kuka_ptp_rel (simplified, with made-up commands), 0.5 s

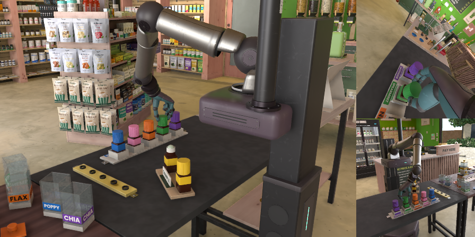R joints -20 72 -38 80 0 42 103, 576 -148 111, 1 0 -100, -18 -98 0, 34, tips 15 21 124, 24 71 125, 6 71 125, -10 42 56, -22 42 51. Torso joints 832. Base. Camera -442 946 582, 62 -73 -30, -76 -65 0

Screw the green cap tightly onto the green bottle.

PTP_REL {A1 6.39, A2 5.25, A3 -0.71, A4 -15.09, A5 9.51, A6 22.70, A7 17.84}
GRIP(19.6)
